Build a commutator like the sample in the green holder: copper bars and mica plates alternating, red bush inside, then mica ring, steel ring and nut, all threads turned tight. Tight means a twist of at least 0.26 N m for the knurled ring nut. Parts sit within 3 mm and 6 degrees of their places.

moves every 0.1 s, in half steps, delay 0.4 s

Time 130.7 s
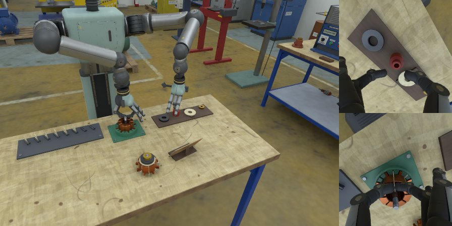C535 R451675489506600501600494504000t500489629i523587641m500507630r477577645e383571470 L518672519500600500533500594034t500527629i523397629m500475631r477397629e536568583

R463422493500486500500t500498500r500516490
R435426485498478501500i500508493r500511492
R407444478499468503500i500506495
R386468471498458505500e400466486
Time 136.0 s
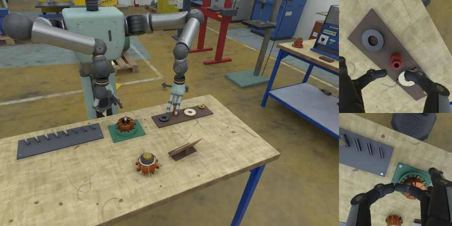C535 R433661483498600499567502574000t500490628i523579645m500505630r477582643e371560468 L518672519500600500533500594034t500527629i523397629m500475631r477397629e536568583

hold
hold
R498500501
hold
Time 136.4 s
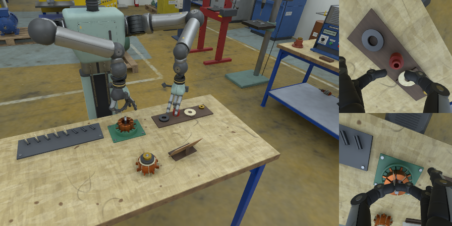C535 R445665487499600499567502574000t500490628i523578645m500505630r477578645e381563470 L518672519500600500533500594034t500527629i523397629m500475631r477397629e536568583

hold
hold
hold
hold
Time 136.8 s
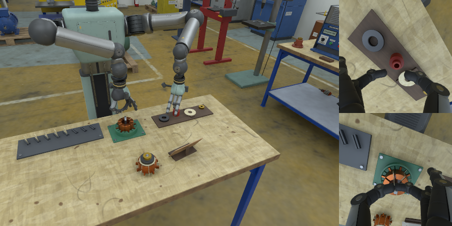C535 R446665487499600499567501574000t500490628i523577646m500505630r477577645e381563470 L517672519500600500533500594034t500527629i523397629m500475631r477397629e536568583

R496498500503500496500
R496498500505500493500
R496498500507500492500
R497500499509500491500
R497504499507498492500
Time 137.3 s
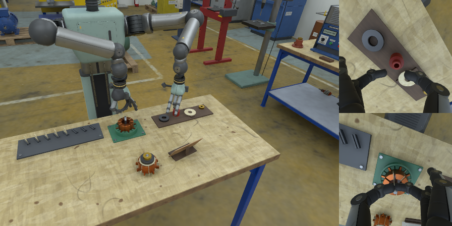C535 R446665487500600500567500574000t500490628i523577646m500505630r477577645e380563470 L518672519500600500533500594034t500527629i523397629m500475631r477397629e536568583

R496508500
R497516504502500499500
R499522503
R498526501
